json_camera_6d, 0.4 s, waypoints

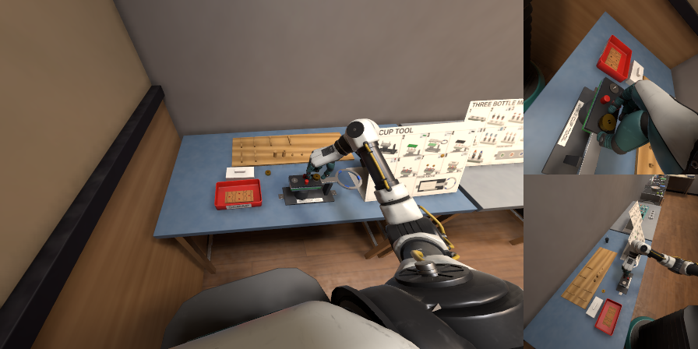R 210 8 692, 1 64 77, -100 0 1, 21, tips 16 21 125, 15 72 125, 7 44 74, -10 40 66, -21 39 60. Base. Head -15 50. Camera 663, 0 -64 -77
{"arm": {"position": [0.210, 0.008, 0.692], "rotation": [-0.002, 0.768, -0.641, -1.000, 0.004, 0.008], "gripper": 0.021, "thumb": [0.016, 0.021, 0.125], "index": [0.015, 0.072, 0.125], "middle": [0.007, 0.044, 0.074], "ring": [-0.010, 0.040, 0.066], "little": [-0.021, 0.039, 0.060]}, "base": [0.000, 0.000, 0.000], "head": [-0.263, 0.872]}

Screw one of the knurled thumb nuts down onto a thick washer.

{"arm": {"position": [0.210, 0.007, 0.693], "rotation": [-0.007, 0.767, -0.642, -1.000, -0.001, 0.011], "gripper": 0.013, "thumb": [0.015, 0.026, 0.125], "index": [0.015, 0.064, 0.126], "middle": [0.006, 0.044, 0.074], "ring": [-0.010, 0.040, 0.066], "little": [-0.021, 0.039, 0.060]}, "base": [0.000, 0.000, 0.000], "head": [-0.263, 0.872]}
